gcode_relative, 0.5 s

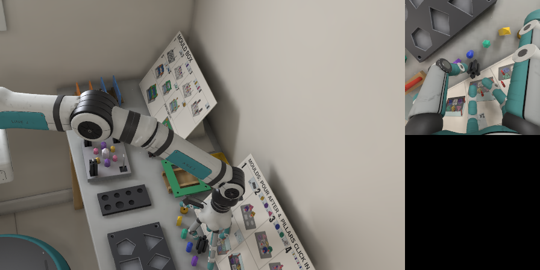R 670 -319 96, -14 0 -99, 99 2 -14, 41, tips 0 -29 146, 113 -37 129, 17 23 146, -16 23 146, -112 -36 130. Base. Camera 204 -952 1335, 36 60 -72, 92 -36 15

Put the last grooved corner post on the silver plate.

G91 G1 X0.5 Y-0.3 Z-35.9 A0.2 B0.1 C-1.0 S41.8
